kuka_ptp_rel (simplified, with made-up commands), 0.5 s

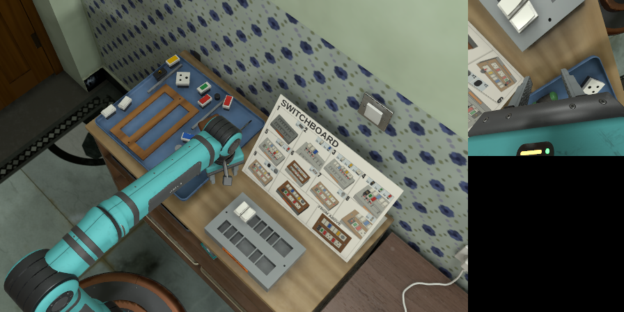R joints 7 -7 108 0 78 -66, 581 -70 92, 0 -1 -100, -85 53 0, 59. Camera 33 -493 1500, 39 27 -88, 58 -82 0

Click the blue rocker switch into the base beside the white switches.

PTP_REL {A1 -12.54, A2 5.10, A3 -4.79, A4 -0.13, A5 -0.24, A6 37.63}
